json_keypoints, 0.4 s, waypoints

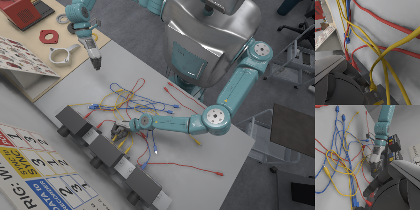R 482 -333 179, 29 -9 -95, 29 96 0, 12, tips 15 28 124, 15 66 125, 6 44 74. L 681 -48 38, 86 -1 -51, 10 99 14, 0, tips 25 -40 123, 16 -58 124, 7 -45 62. Base. Camera 660 174 809, -31 -20 -93, -62 78 4
{"right": {"points": [446.3, -322.0, 293.6, 477.0, -348.1, 179.4, 486.4, -317.6, 179.4], "thumb": [15.1, 27.7, 124.2], "index": [14.9, 65.8, 125.0], "middle": [6.4, 43.6, 74.2]}, "left": {"points": [578.4, -47.0, 100.0, 682.3, -38.2, 39.7, 680.4, -57.9, 36.8], "thumb": [24.9, -40.3, 122.5], "index": [15.9, -58.0, 124.3], "middle": [6.5, -44.8, 62.4]}, "base": [0.0, 0.0, 0.000]}

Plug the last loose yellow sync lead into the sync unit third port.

{"right": {"points": [448.5, -322.5, 292.4, 478.9, -348.6, 178.2, 488.3, -318.1, 178.2], "thumb": [14.9, 27.3, 124.1], "index": [14.8, 65.3, 124.9], "middle": [6.3, 43.3, 73.7]}, "left": {"points": [591.8, -45.6, 96.8, 696.2, -35.4, 37.8, 694.4, -55.0, 34.5], "thumb": [22.9, -81.5, 95.3], "index": [25.5, -14.9, 95.2]}}
